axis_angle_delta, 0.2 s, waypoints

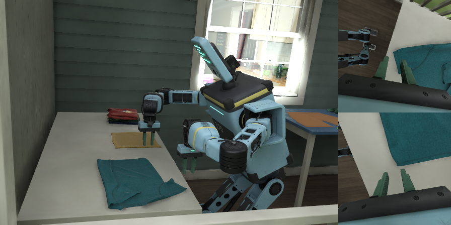R 465 -174 903, 0 1 -100, 100 7 0, 31. L 348 179 902, 0 1 -100, 100 8 0, 31. Base. Camera 817 1415 1514, -27 -93 -26, -96 26 8

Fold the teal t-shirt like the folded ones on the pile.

right position: 0.1 0.0 -1.6
left position: 0.1 -0.1 -1.6
